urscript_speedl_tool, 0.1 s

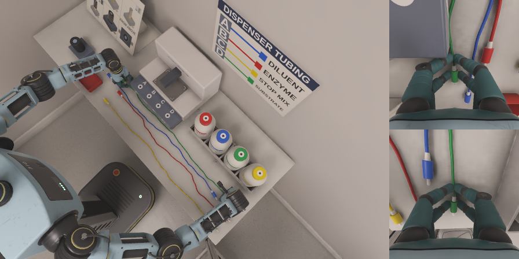R 165 1182 -14, -2 100 5, 75 -1 66, 0, tips 19 -7 132, 19 7 132, -19 12 130, -19 -13 130. L -356 1182 568, 4 100 -4, -74 0 -67, 0, tips 19 5 132, 19 -9 132, -19 -12 131, -19 13 131. Base. Camera 1197, 1 97 26, 100 -1 0

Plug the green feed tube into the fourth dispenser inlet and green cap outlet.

speedl(in_tool([0.000, 0.000, 0.000, 0.00, 0.00, 0.00]), a=5) # right
rq_move(255) # right
set_thumb([0.000, 0.000, 0.000]) # right
set_index([0.000, 0.000, 0.000]) # right
set_middle([0.000, 0.000, 0.000]) # right
set_ring([0.000, 0.000, 0.000]) # right
speedl(in_tool([0.000, 0.000, 0.000, 0.00, 0.00, 0.00]), a=5) # left
rq_move(255) # left
set_thumb([0.000, 0.000, 0.000]) # left
set_index([0.000, 0.000, 0.000]) # left
set_middle([0.000, 0.000, 0.000]) # left
set_ring([0.000, 0.000, 0.000]) # left
set_base([0.000, 0.000, 0.00])
